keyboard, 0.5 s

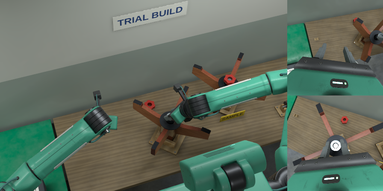R 132 1382 903, -42 84 36, 65 1 76, 34. L -125 1297 806, 1 87 49, 100 2 -6, 58. Base. Camera 2368, 1 81 58, 100 -2 0

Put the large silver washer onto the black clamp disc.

R> a1 f13 x10
